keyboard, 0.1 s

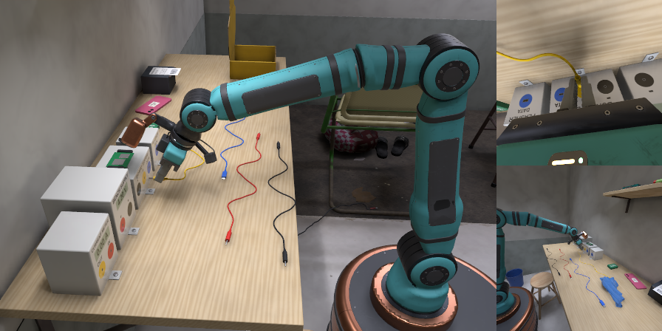R -221 620 886, -50 86 3, -5 1 -100, 9. Camera 675, 1 55 83, 100 -1 0

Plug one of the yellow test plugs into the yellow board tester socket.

> a3 r1 x9
